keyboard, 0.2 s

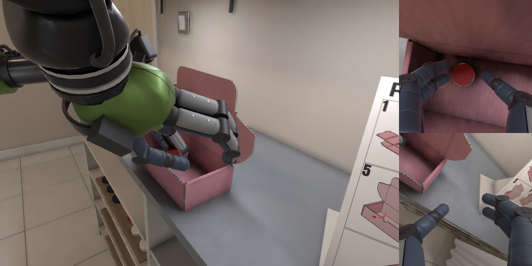R 9 140 239, 63 66 40, 78 -55 -30, 50, tips 0 -34 145, 12 33 147, -12 33 146. L -46 278 501, 27 88 39, 64 13 -75, 49, tips 0 34 145, 12 -32 147, -12 -33 147. Base. Camera 313, 2 42 91, 100 -5 0

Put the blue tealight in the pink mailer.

L> a13 r27 s12
